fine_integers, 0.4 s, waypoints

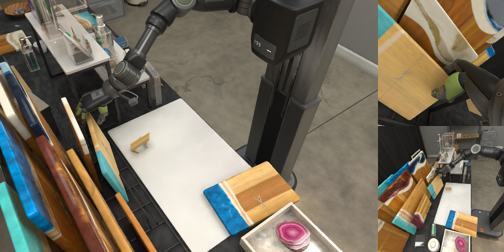R 714 -177 177, 23 -9 -97, 95 -19 24, 39, tips 17 22 114, 25 78 114, 6 78 114, -11 79 111, -28 78 98. Camera 884 635 961, -40 -56 -72, -82 57 1
71428,-17673,17660,22664,18444,1826,3938,1650,2242,11358,2538,7806,11386,622,7794,11444,-1127,7867,11104,-2780,7822,9833

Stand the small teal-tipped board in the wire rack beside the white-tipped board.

73720,-7016,17714,22483,19205,2186,3916,1661,2232,11360,2544,7784,11387,610,7766,11444,-1123,7873,11101,-2808,7977,9774
